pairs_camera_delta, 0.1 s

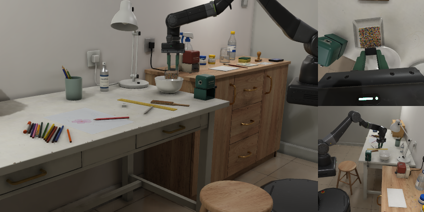R 69 -188 1923, -1 99 16, -98 -4 17, 27. Camera 1185, 3 -97 -25

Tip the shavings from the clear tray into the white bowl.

position x=-1 y=-25 z=+50 rotation rx=+7.2 ry=+0.9 rz=-1.9 grip=-27
